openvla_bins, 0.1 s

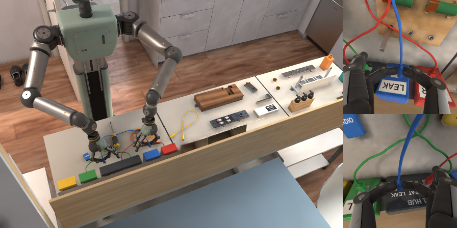R -366 251 1680, 20 82 54, 88 -40 27, 7, tips 0 -14 129, 23 78 145, 0 11 131, -23 78 145. L -129 174 1762, -7 84 53, 92 -15 35, 7, tips 0 14 129, 23 -77 145, 0 -10 131, -23 -77 145. Base. Camera 1558, 7 -63 -77

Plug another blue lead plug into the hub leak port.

129 132 130 128 128 128 0 128 126 130 128 125 129 128 131 132 128 126 129 127 134 130 128 128 128 0 128 128 128 128 128 128 128 128 128 128 128 128 128 128 128
